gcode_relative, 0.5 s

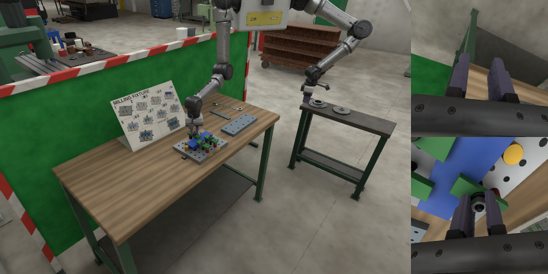R 356 -460 969, 0 0 -100, -12 -99 0, 18. L 250 280 1040, 0 0 -100, 79 -62 0, 28. Base. Camera 1518 -625 1739, -81 16 -57, 20 98 -1

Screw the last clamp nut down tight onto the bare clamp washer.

T1 G91 G1 X0.0 Y0.0 Z0.0 A0.1 B0.0 C-2.0 S33.2
